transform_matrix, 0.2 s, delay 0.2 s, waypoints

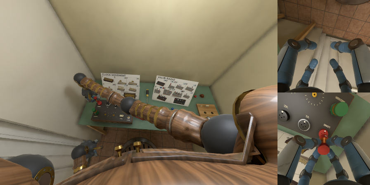R 617 317 200, -1 0 -100, 56 83 -1, 26, tips 0 -23 178, 23 0 179, 0 23 178, -22 0 179. L 214 392 35, 15 16 -98, -72 -66 -22, 59, tips 0 40 179, 39 0 179, 0 -39 179, -39 0 179. Base. Camera 102 -9 991, 53 -10 -84, -19 -98 0
right matrix: -0.826 0.564 -0.006 0.617 0.564 0.826 -0.002 0.317 0.004 -0.005 -1.000 0.200; gripper: 0.026; thumb: 0.000 -0.023 0.178; index: 0.023 0.000 0.179; middle: 0.000 0.023 0.178; ring: -0.022 0.000 0.179
left matrix: 0.676 -0.721 0.148 0.214 -0.736 -0.658 0.157 0.392 -0.016 -0.216 -0.976 0.035; gripper: 0.059; thumb: 0.000 0.040 0.179; index: 0.039 0.000 0.179; middle: 0.000 -0.039 0.179; ring: -0.039 0.000 0.179
base: 0.000 0.000 0.000

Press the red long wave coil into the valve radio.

right matrix: -0.820 0.572 -0.002 0.617 0.572 0.820 0.004 0.316 0.004 0.003 -1.000 0.200; gripper: 0.011; thumb: 0.000 -0.008 0.170; index: 0.000 -0.002 0.166; middle: 0.000 0.001 0.166; ring: 0.002 -0.001 0.165
left matrix: 0.676 -0.721 0.149 0.213 -0.736 -0.658 0.158 0.391 -0.016 -0.217 -0.976 0.035; gripper: 0.060; index: 0.040 0.000 0.179; middle: 0.000 -0.040 0.179; ring: -0.040 0.000 0.179
